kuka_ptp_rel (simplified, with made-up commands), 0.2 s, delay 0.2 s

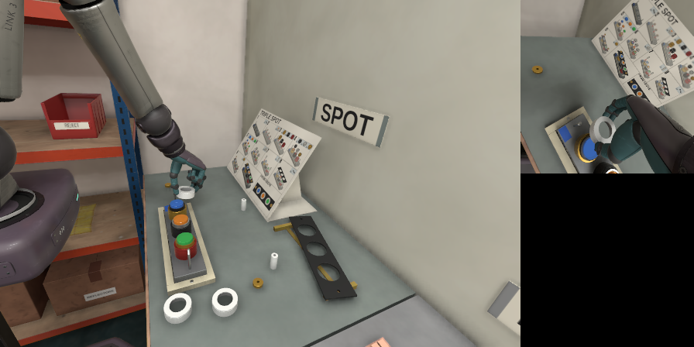R joints 3 26 31 130 86 -11 -92, 395 173 109, -14 -7 -99, 89 43 -16, 45, tips 15 17 124, 24 76 125, 7 77 125, -10 41 57, -22 42 52. Torso joints 702. Base. Camera 320 -479 472, 40 81 -43, 91 -40 7

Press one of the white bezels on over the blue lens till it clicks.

PTP_REL {A1 -0.18, A2 -0.18, A3 -0.07, A4 0.21, A5 -0.43, A6 0.04, A7 0.61}
GRIP(29.7)
